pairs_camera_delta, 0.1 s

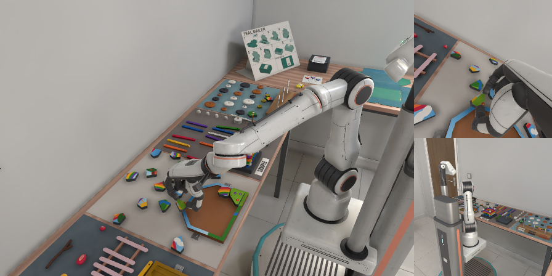R -80 213 998, -9 84 54, -79 -39 47, 18, tips 24 38 155, 24 93 157, 9 63 89, -14 60 80, -31 60 72. Camera 787, -1 -82 -57

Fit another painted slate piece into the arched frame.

position x=+62 y=-7 z=+10 rotation rx=+1.0 ry=+14.3 rz=+9.2 grip=-15 thumb thumb_x=+1 thumb_y=+12 thumb_z=-4 index index_x=+1 index_y=-11 index_z=-5 middle middle_x=+0 middle_y=+0 middle_z=+0 ring ring_x=+0 ring_y=+0 ring_z=+0 little little_x=+1 little_y=+0 little_z=+0
